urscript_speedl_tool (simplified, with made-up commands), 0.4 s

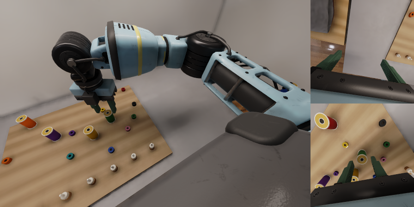R -179 335 253, 0 100 0, 100 0 -2, 48. L -545 238 -147, 0 100 0, 87 0 50, 110. Base. Head -30 50. Camera 419, 0 77 64, 100 0 0

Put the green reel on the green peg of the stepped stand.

right: speedl(in_tool([0.002, -0.002, 0.072, 0.00, 0.00, 0.00]), a=5)
right: rq_move(144)
left: speedl(in_tool([0.000, 0.000, 0.000, 0.00, 0.00, 0.00]), a=5)
left: rq_move(0)
set_base([0.000, 0.000, 0.000])
set_head([0.00, 0.00])
